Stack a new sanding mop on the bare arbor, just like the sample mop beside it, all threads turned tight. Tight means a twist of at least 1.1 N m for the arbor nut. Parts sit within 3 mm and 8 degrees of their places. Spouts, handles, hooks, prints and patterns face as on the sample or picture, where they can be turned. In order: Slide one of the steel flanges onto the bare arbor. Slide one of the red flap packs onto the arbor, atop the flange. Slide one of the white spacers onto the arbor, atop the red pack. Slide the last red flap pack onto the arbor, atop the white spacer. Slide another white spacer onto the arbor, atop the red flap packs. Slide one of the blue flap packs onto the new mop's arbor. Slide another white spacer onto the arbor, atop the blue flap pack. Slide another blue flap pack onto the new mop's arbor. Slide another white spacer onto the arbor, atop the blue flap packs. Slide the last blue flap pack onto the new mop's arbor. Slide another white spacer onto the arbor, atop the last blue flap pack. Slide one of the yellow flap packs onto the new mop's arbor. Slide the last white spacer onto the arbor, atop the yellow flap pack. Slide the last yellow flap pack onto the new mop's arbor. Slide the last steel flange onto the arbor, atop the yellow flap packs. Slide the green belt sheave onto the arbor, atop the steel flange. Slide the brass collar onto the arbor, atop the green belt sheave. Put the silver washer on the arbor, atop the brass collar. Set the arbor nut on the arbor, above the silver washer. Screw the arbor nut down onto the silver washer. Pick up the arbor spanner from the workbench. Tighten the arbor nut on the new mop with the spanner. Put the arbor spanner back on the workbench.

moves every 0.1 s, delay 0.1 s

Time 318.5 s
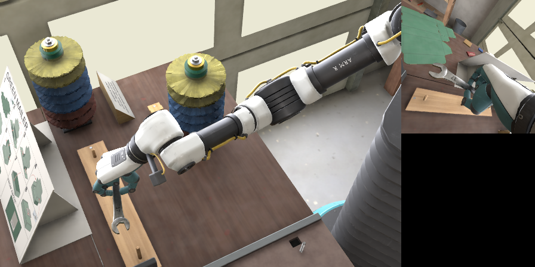C554 R450755397494600493403493475004t518533606i518560608m507545563r490543556l478542551e546727444

R498465489500480500500
R500465489499480500500
R502465491500480500500
R503464492500480501500
R504466492500481500500
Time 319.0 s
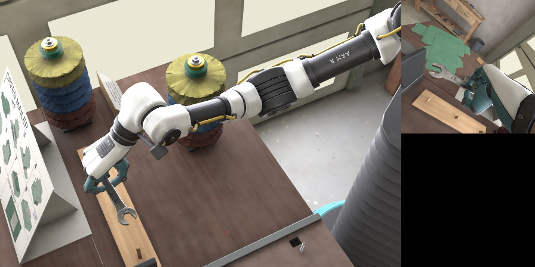C554 R449738391497600492418493443004t518533606i518560608m507545563r490543556l478542551e540716442

R504471494499484500500
R504477496499487500500
R504486498500493500500
hold
hold
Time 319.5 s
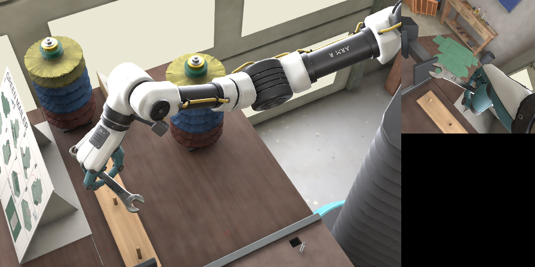C554 R450729389499600491431493428004t518533606i518560608m507545563r490543556l478542551e537709439

hold
hold
hold
hold
R503497501
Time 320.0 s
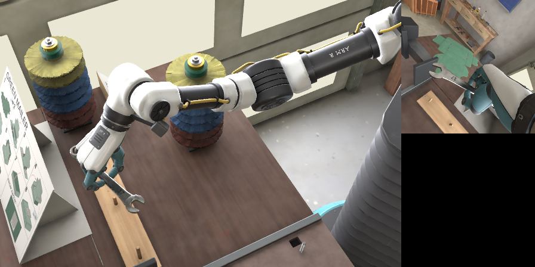C554 R450729389499600491430493429004t518533606i518560608m507545563r490543556l478542551e537709439

hold
hold
hold
B499500497
R502497500 B497501486
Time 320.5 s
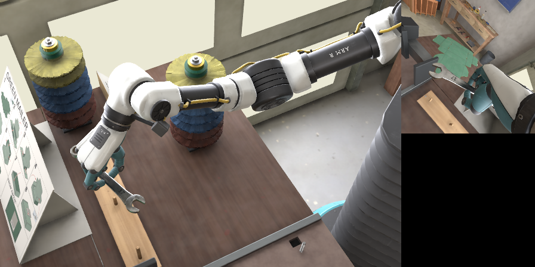C554 R450729390499600491430493429004t518533606i518560608m507545563r490543556l478542551e537710440

B494502472
B491502458
B488503446
B487504436
B485505430
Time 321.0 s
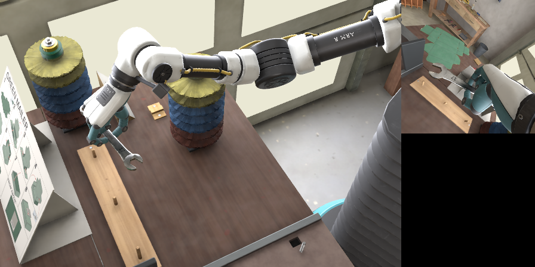C554 R450729422497600491421493440004t518533606i518560608m507545563r490543556l478542551e542710456

B485505428
B484505427
B485504429
B487504436
B489503446
